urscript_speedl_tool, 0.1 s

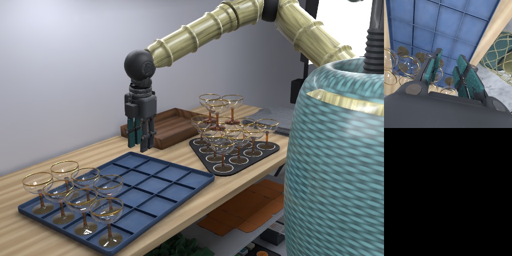R -164 426 1080, -7 100 7, 81 10 -57, 36. Camera 631, -1 34 94, 100 3 0

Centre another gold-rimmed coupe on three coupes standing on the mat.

speedl(in_tool([-0.231, -0.010, 0.052, 0.00, 0.00, 0.00]), a=5)
rq_move(174)
